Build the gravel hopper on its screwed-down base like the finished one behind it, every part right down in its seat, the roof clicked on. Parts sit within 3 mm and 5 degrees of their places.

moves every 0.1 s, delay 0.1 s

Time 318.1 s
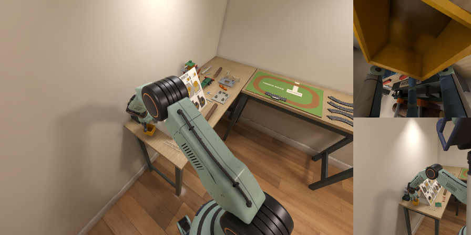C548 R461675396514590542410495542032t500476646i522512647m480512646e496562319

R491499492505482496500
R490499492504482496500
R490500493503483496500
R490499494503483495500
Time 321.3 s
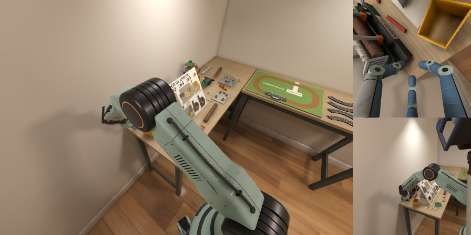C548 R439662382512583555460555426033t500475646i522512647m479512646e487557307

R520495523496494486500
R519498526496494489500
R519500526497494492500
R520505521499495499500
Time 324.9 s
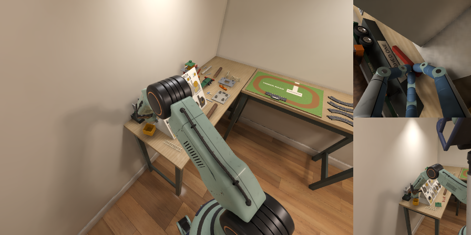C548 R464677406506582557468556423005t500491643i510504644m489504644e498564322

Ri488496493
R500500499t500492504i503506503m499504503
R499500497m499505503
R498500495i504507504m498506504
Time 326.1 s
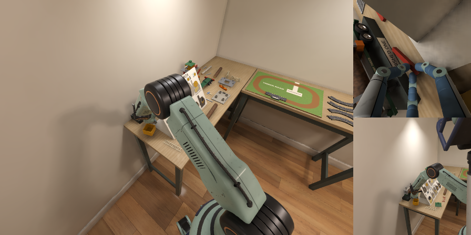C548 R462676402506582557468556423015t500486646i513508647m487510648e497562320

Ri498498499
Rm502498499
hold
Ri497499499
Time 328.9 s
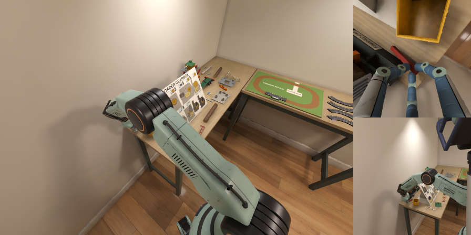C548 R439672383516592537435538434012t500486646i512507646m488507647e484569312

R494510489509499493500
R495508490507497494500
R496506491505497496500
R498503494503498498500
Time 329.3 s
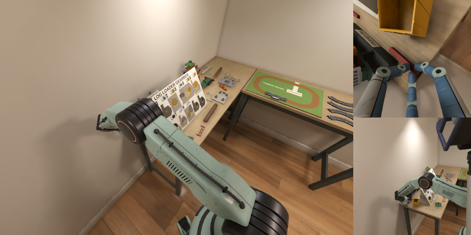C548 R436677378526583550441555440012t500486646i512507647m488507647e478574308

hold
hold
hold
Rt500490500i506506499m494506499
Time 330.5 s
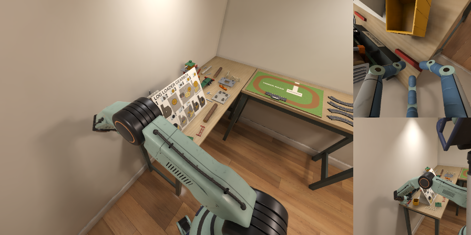C548 R436672377527582550438555444034t500476646i522513646m479513646e478572306

R499498502497516507500
R500500502497516507500
R501500502497516507500
R500499502497516507500
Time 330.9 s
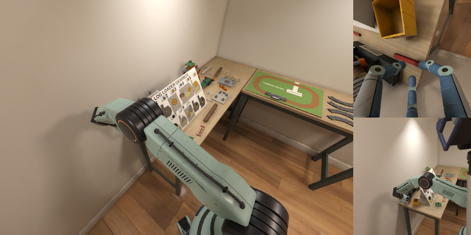C548 R436671377529587540421546459032t500476646i521512646m479513646e479574309

R500499502497516508500
R500500502497516508500
R501500502497517507500
R501500502497516507500
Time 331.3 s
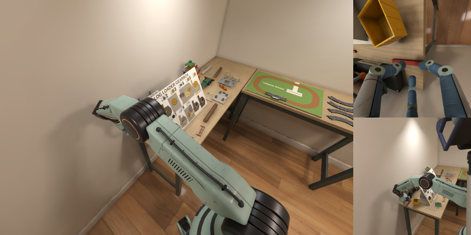C548 R436671378527592529409534478032t500476646i521512646m479513646e480576312

R500500502498516507500
R500500502498516507500
R501500503497516508500
R501500502497516508500
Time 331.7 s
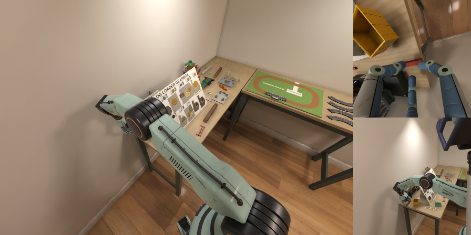C548 R436671379524595519403524500032t500476646i521512646m479513646e482578314

R501500502497516507500
R500500502497516507500
R500501502497516507500
R501501502497516508500
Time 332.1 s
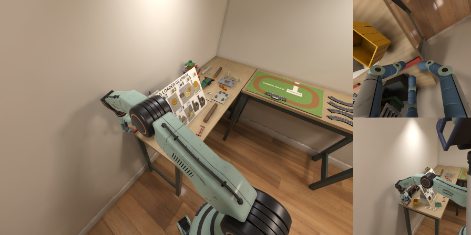C548 R436671379516598510404514523032t500476646i521512646m479513646e485578317

R502501502497516508500
R501500501497516507500
R501500501497516507500
R500501501498513506500
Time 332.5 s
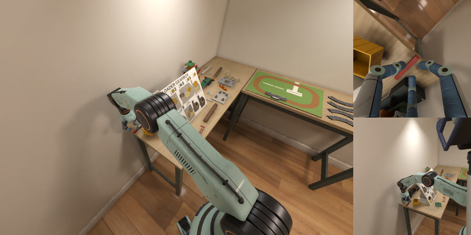C548 R436672380508600504410506543032t500476646i521512646m479513646e488577320

R501501501498510505500
R501501501499506503500
hold
hold
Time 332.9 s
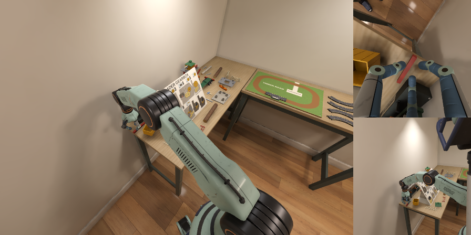C548 R436672380500600500419500559032t500476646i521512646m479513646e490575321

hold
R498506498500499500500
R496511497
R497513498500499500500
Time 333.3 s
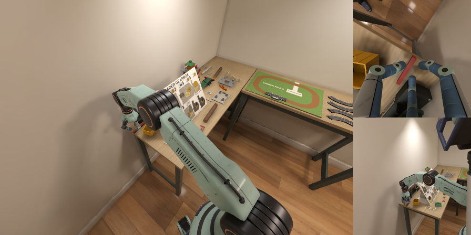C548 R436674379500600500419500558032t500476646i521512646m479513646e490576321

R499512499
R500509500
R500507500
hold
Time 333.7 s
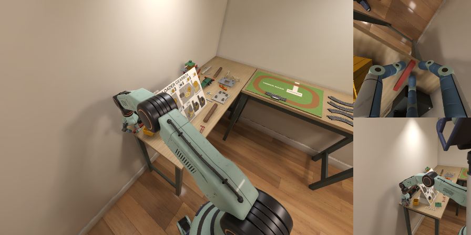C548 R435678379500600500418500558032t500476646i521512646m479513646e489579321

hold
hold
R500501500
R500502500
hold
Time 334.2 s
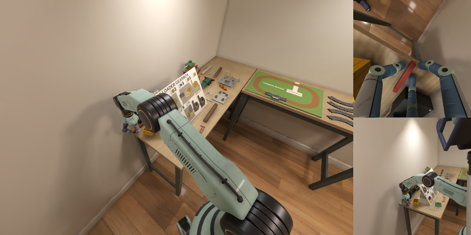C548 R435679379500600500418500558032t500476646i521512646m479513646e489579322

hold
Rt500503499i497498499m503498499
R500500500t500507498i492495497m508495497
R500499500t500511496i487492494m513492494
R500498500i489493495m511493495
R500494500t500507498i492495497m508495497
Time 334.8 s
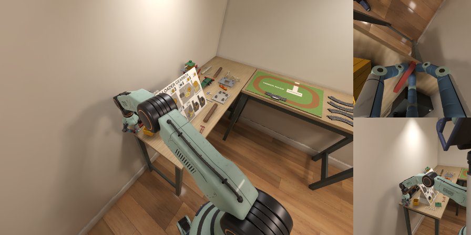C548 R435679379500600500418500558014t500483644i511507643m488508643e489579321

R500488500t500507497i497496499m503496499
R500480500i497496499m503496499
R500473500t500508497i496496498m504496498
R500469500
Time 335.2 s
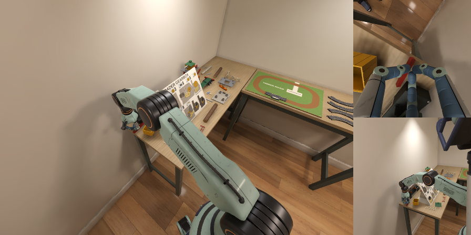C548 R435674379500600500418500558005t500487643i507505642m492505641e489576321

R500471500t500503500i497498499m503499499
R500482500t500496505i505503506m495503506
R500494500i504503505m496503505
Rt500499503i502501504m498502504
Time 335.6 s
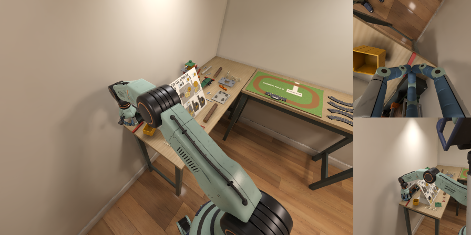C548 R435663379500600500418500558003t500490644i507504643m492504643e491570319

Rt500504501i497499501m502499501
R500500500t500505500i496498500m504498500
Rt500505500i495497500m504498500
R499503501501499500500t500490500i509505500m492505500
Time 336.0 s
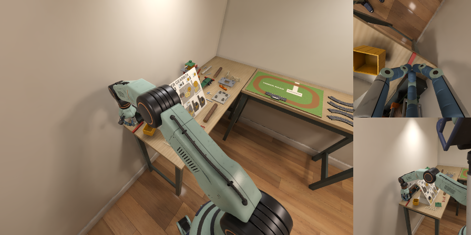C548 R435663379500600500418500558002t500491647i507504647m492505647e491570319

R498511503502496498500t500485500i514508500m487507500
R498519504503494497500
R498524503502495498500m493504500
R498524502501497499500
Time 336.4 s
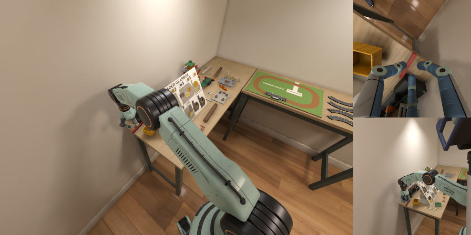C548 R434668380503600503415501553028t500477647i519511647m481511647e489574320

R499521501
R500516500
R500511500
R500508500
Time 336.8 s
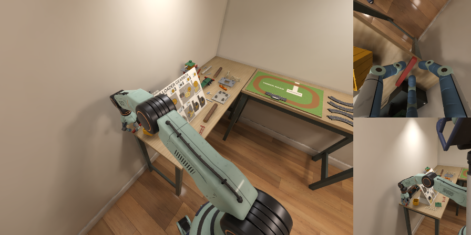C548 R434677381503600503414501551032t500477647i521512647m479512646e488580321

hold
hold
Rt500504500i496498500m503498500
Rt500506500i495497500m504498500
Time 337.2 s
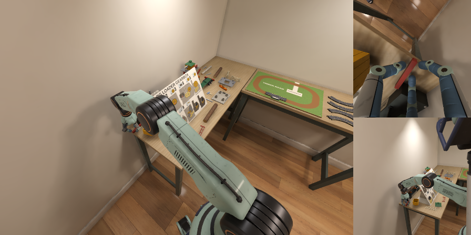C548 R434678381503600504414501551032t500477647i521512647m479512646e487581321

Rt500506500i495497500m504498500
Rt500506500i495497500m504498500
Rt500506500i495497500m504498500
Rt500501499i499499499m504498500
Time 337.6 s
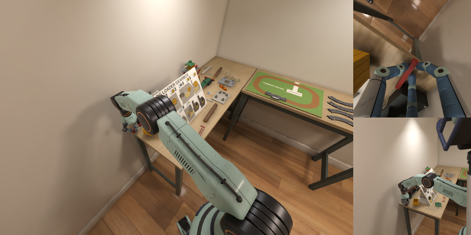C548 R434678381503600504414501551019t500484647i515509647m484510647e487581321

Rt500500499m504497500
Rm505497500
Rm505496500
Rt500502499i499499500m502498499
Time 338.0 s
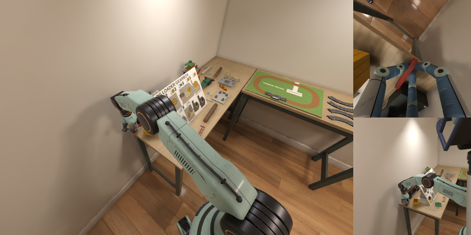C548 R434678381503600504414501551017t500483647i515509646m488508647e487581321

Rt500507497i494496497m505496496
Rt500511495i489493494m509493493
Rt500513494i488492493m511492492
R500496500t500511495m509492494
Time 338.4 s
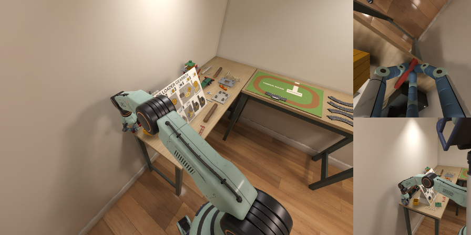C548 R434678381503600504414501551007t500485646i508507644m494507644e487581321

R501490500
R500481500m507492495
R500474500
R500470499
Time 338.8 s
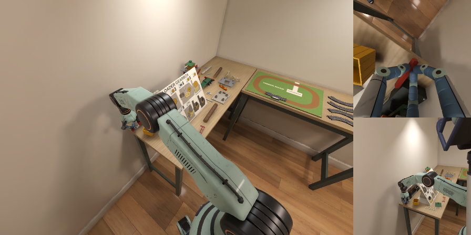C548 R434673381503600504414501552006t500486646i507507644m495507644e488578320

R500470500t500506497i497495498m504494497
R500480500t500503499i500497500m500496499
R500493500
R500499500
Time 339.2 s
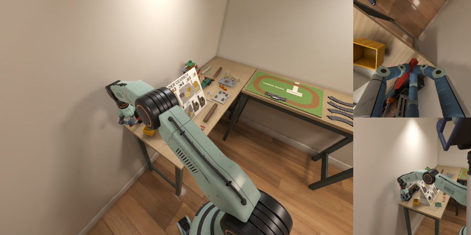C548 R434662381503600504414501552006t500486645i508507644m494507644e489572319

hold
R501499500t500504498
R505494496500501501500
R510486492498502502500
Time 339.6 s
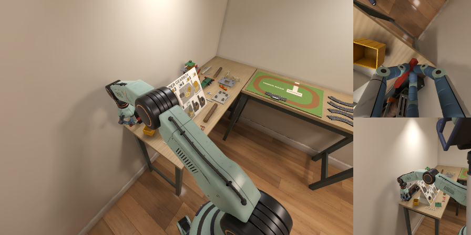C548 R434662381503600504414501552007t500486646i508507645m494507645e490572319

R520478487496503503500
R528474482493505505500
R534470478491507507500
R537469476490509508500
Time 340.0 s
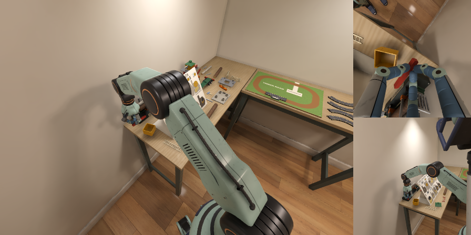C548 R444652374497600497418499557007t500486646i508507645m493507645e497557316

R539469476490510509500
R539469476490510510500
R536470478490510511500
R534472479490511512500
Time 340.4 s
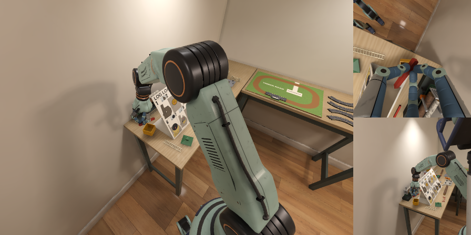C548 R460638363481597485427496568007t500486646i508507645m493507645e512538310

R531474481490511513500
R529475483491511513500
R528476486492512513500
R526478489493512513500
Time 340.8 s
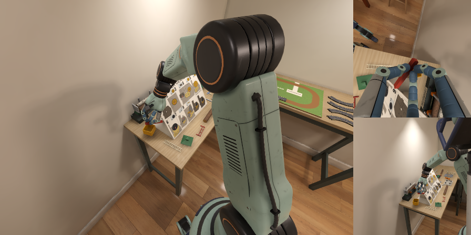C548 R471628356462590478439493579007t500486646i508507645m493507645e526527302

R524480491494512513500
R523482493495512513500
R522484494496512513500
R521486496496512513500
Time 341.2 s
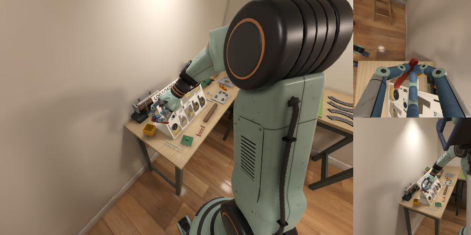C548 R482618351439577481459490591007t500486646i508507645m493507645e536520295

R521488499497513513500
R520489501498513513500
R520492502498513512500
R520493504498513512500
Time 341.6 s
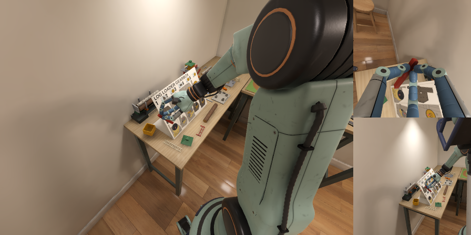C548 R490612351422562492479487597007t500486646i508507645m493507645e542517290

R521495506499514512500
R521497507500514512500
R522500508500515511500
R523502509500515511500
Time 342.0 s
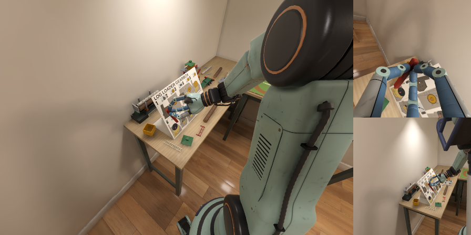C548 R499610354412547509503487599007t500486646i508507645m493507645e546517290

R523503510501515510500
R523505512502516510500
R524508512502516509500
R526511513501516509500
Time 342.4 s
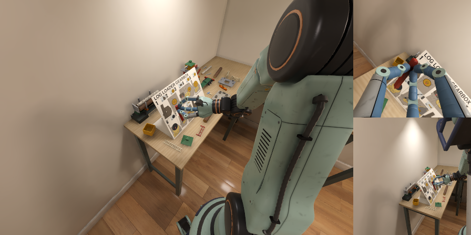C548 R509611360411533531528487595007t500486645i508507645m493507645e550518293

R527513513502516509500
R528515513502517508500
R529517514502518507500
R530520514502518506500
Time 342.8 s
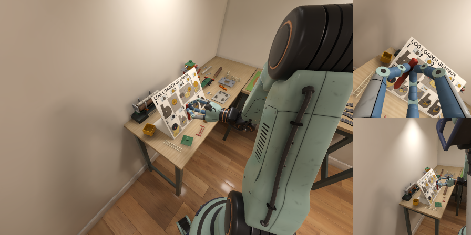C548 R520616365416522550549490587007t500486645i508507645m493507645e556523302

R532523513502518506500
R533525513502518505500
R534529513502518505500
R533532512501518504500
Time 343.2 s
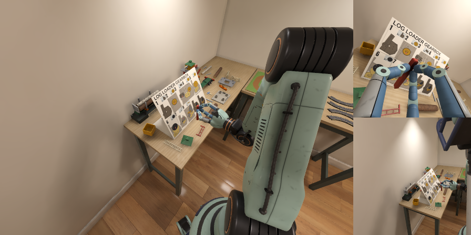C548 R536627373433512573573493568007t500486645i508507645m493507645e564532313

R531534511501517503500
R527534509501515503500
R519529507501511502500
R512522506500507501500
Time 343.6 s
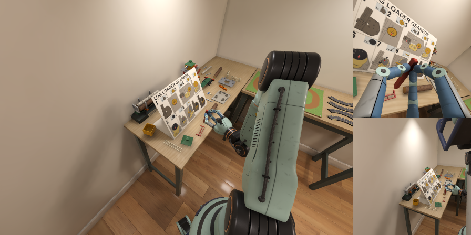C548 R549641377451508587587497549007t500486645i508507645m493507645e572548326

R505513503500504500500
R501504501
hold
hold
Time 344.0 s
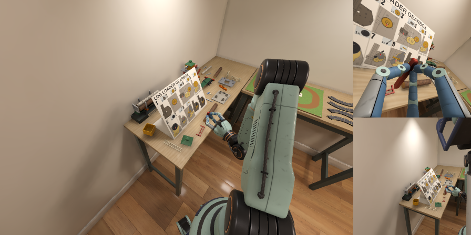C548 R552645379455507589589497545007t500486645i508507645m493507645e574555331

hold
B501498500
B502494500
B504489500
R501501501 B506483500
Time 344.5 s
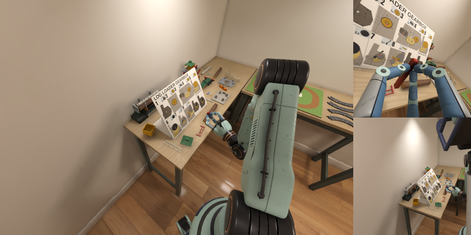C548 R552645379455507589589497545007t500486645i508507645m493507645e574554331

B508478500
B509474500
B511471500
B512468500
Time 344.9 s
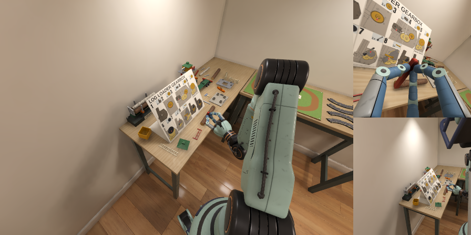C548 R552645379455507589589497545007t500486645i508507645m493507645e574554331

B513466500
B513464500
B513463500
B513463501
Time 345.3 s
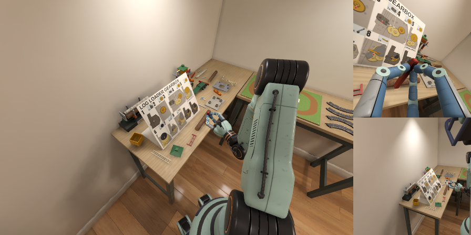C548 R552645379455507589589497545007t500486645i508507645m493507645e575554332

B513464501
B513465500
B512467500
B511471500
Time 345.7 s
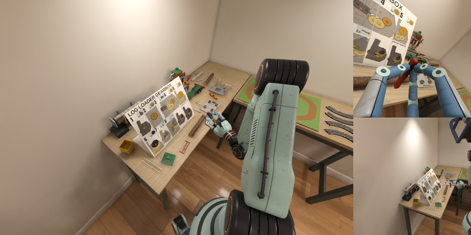C548 R552645379455507589589497545007t500486645i508507645m493507645e574554330

B509474500
B508477500
B507482500
B505487500
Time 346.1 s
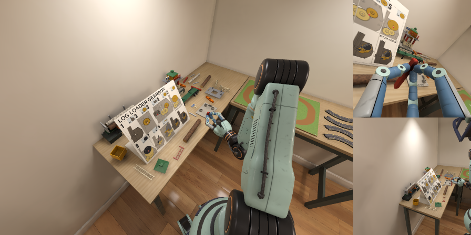C548 R552646379455507589589497545007t500486645i508507645m493507645e575554331

B503492500
hold
B508496500
B522490500
